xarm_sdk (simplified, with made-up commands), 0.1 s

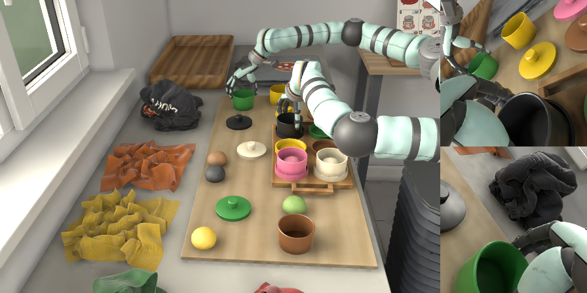R 701 -349 62, 0 1 -100, 98 22 0, 73, tips 13 -5 104, 20 80 106, 5 81 105. L 547 -140 77, 0 0 -100, -46 89 0, 76, tips 12 5 104, 20 -84 105, 6 -83 106. Base. Camera 603 987 690, 12 -84 -53, -99 -11 -5
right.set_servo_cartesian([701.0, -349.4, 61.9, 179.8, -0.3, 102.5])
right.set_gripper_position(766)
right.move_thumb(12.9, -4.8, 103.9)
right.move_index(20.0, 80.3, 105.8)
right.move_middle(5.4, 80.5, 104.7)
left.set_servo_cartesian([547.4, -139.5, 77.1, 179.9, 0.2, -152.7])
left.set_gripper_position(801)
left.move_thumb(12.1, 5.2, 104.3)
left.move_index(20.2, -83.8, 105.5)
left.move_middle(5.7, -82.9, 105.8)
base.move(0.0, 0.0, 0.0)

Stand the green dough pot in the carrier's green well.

right.set_servo_cartesian([700.4, -349.8, 58.6, 180.0, 0.0, 102.5])
right.set_gripper_position(634)
right.move_thumb(12.9, 4.2, 105.9)
right.move_index(20.0, 84.3, 105.8)
right.move_middle(5.4, 83.5, 105.7)
left.set_servo_cartesian([547.2, -139.5, 75.5, 179.9, 0.2, -152.7])
left.set_gripper_position(836)
left.move_thumb(12.1, 6.5, 104.3)
left.move_index(20.1, -84.2, 105.7)
left.move_middle(5.5, -85.2, 105.8)
base.move(0.0, 0.2, 0.0)
